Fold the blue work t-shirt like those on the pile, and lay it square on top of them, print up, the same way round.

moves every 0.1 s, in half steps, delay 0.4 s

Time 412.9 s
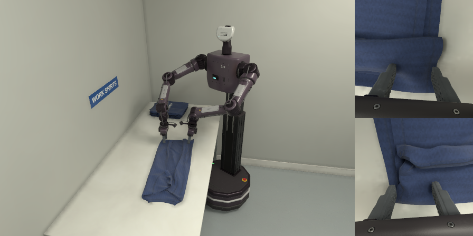C528 R465776668498600500485500401054e477665729 L512776664482598503515500599053e586683622

hold
hold
R504500502500500500497 L503500499500500500497
L503502499500500500508
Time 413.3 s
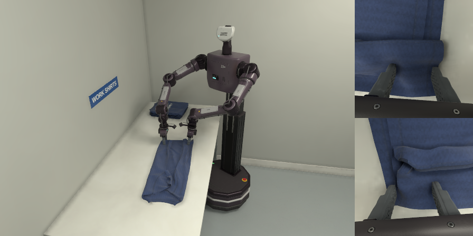C528 R465778667500600500486500401054e479667727 L512778664482598502515500599053e585684625

hold
R504500502500500500508
R502500501500500500497 L503502499500500500497
hold
R504500502
R504500502500500500508 L503502499500500500508
R504500502500500500508 Le494496499
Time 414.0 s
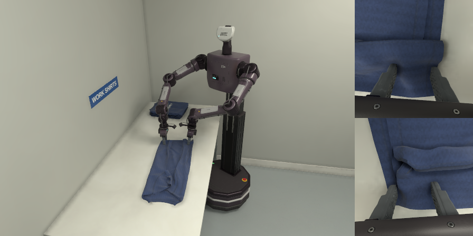C528 R465778667500600500486500401051e479667727 L512778664482598502515500599051e585684625

R503500503500500500497 L503502499500500500497
hold
hold
R502500501502500501497 L504502500500500500497
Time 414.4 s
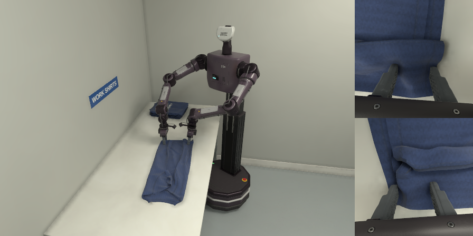C528 R465778667500600500485500401048e479667727 L512778664483598502515500599048e585684625

L504502500
R504500502500500500497 L504502500500500500497
hold
R503500503500500500497 L504502500500498500497
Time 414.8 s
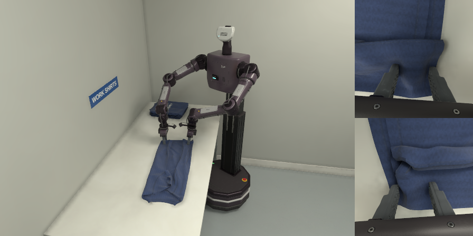C528 R465778667500600500485500401042e479667728 L512778664483598502515500599043e584683624

hold
R504500502500500500497 L504502500500500500497
hold
R502500501502500501497 L504502500500500500497
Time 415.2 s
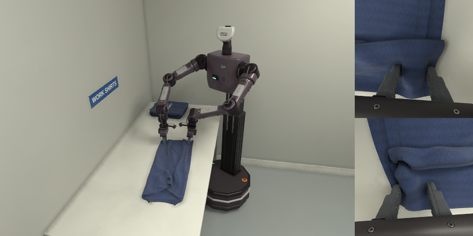C528 R465778667500600500486500401037e479667728 L512778664483598502515500599037e584683624

hold
R504500502500500500497 L504502500500500500497
hold
R503500503500500500497 L504502500500500500497
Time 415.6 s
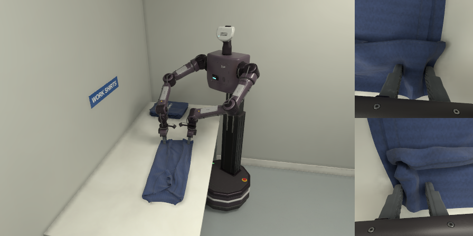C528 R465778667500600500486500401031e479667728 L512778664483598502514500599032e584683624

hold
R504500502502500501497 L504502500500500500497
hold
R501502503500500500497 L504502500500500500497
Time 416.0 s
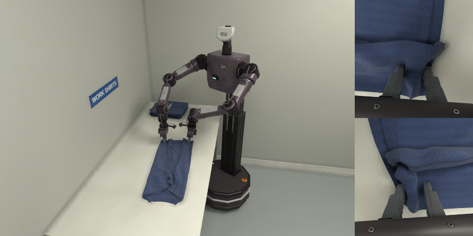C528 R465778667500600500486500401025e479667727 L512778664483598502514500599026e584683624

hold
R503500503500500500497 L504502500500500500497
hold
R502502501500500500497 L503502499501500498497
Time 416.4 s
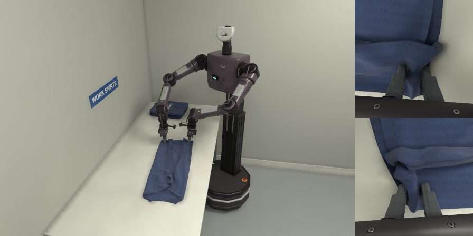C528 R465778667500600500486500401021e479667727 L512778664482598502514500599021e584683624

hold
R504500502502500501497 L504502500500500500497
hold
R501502503500500500497 L504502500500500500497
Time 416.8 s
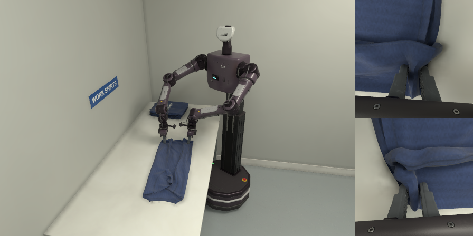C528 R465778667500600500486500401016e479667728 L512778664483598502515500599016e584683624

hold
R503502503500500500497 L504502500500500500497
hold
hold
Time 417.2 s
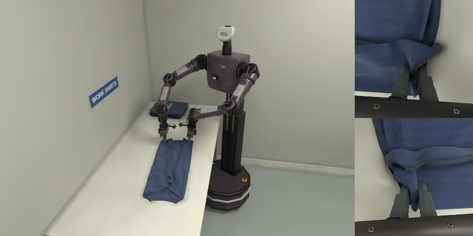C528 R465778667500600500486500401012e479667727 L512778664483598503515500599011e584683624

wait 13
R504488502501500503497 L504490500499500502497
R504474502501500503497 L504476500500500504500
R502462501500500504497 L503462499502498505500
R503454503500500504497e488474508 L503454499502500505500
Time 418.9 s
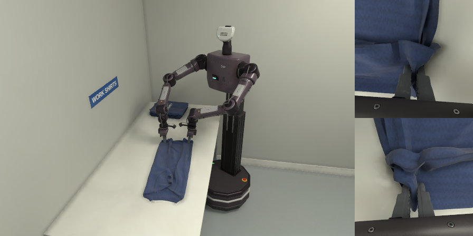C528 R465778667500600500486500401010e479667727 L512778664483598503515500599007e584683624

R504448502499500506500 L503448499501500507500
R503444499498500505500 L503444499500500509500
R502440496492500508497 L503442497500500509500e511480474
R501436494487502510500 L502438495502500510497
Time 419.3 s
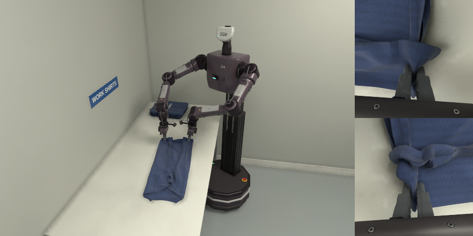C528 R465772667498600500486500401008e477664730 L512772664480598503514500599006e586682622

R501434492485502509500 L500434491501500512500
R501430487483500508500 L500432489501500512500
R501430487484500511500 L501428487501500512500
R500428489484500511500 L501428487502500510500
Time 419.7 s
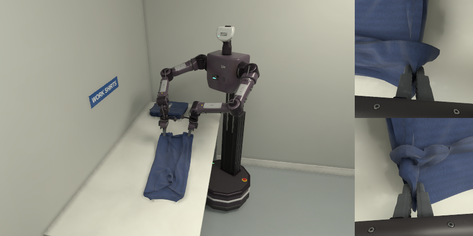C528 R465760666492600495486494401008e474658735 L512760663473596504514500599005e589679616

R502426490485502509500 L500428489502500510500e511472476
R501426492488502508500 L501428492501500512500
R501428494490502509500e496472518 L501428492501500512500
R501430492490502509500 L501428494502500510500
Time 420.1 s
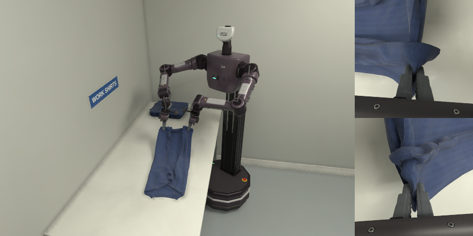C528 R464745664485598483486481403008e472652745 L512745661465594505514500599005e594675611

R503432493490502509500 L502432495502500510500
R502434495490502509500 L502436495500500509500
R502438495490502507500 L502438495500500509500e504462482
R501442494490502507500 L502442496500502509500e505454478
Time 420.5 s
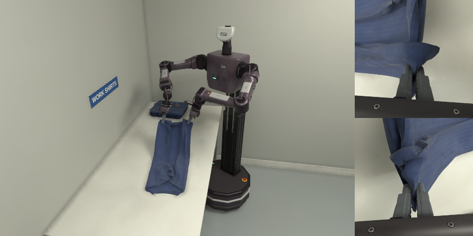C528 R464729662479594475486471405008e471647751 L511729659457590506514500599005e597669606

R502448496492502508500 L502448496500502509500e507462484
R502452495493502506500 L502454496501500507500e507464485
R502460495494502504500 L503460497502500505500e507460485
R503468499496502505500 L503466497502500505500e506472492
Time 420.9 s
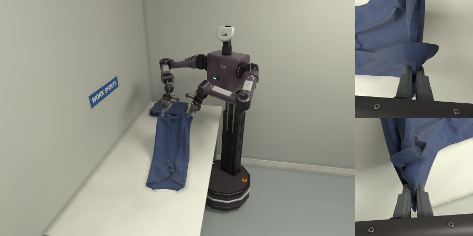C528 R464715661474591468486463408008e471642755 L511715657451587507514500599005e598663602

R503480499 L503480499e504488495
R503492499
hold
hold
